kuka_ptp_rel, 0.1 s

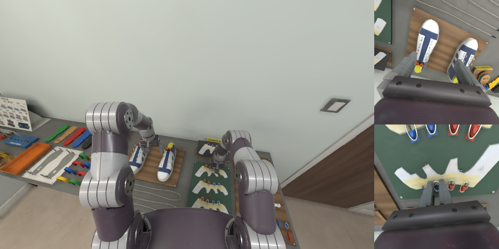R joints 1 52 38 71 0 19 3, 463 -193 18, -1 0 -100, 7 100 0, 17. L joints 4 30 8 105 0 37 -4, 455 214 251, 0 0 -100, 0 100 0, 94. Torso joints 812. Base. Camera 26 2 884, 72 2 -69, 2 -100 0

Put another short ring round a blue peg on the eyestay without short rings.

R: PTP_REL {A1 0.01, A2 -0.36, A3 0.02, A4 0.25, A5 0.00, A6 0.08, A7 -0.01}
R: GRIP(14.8)
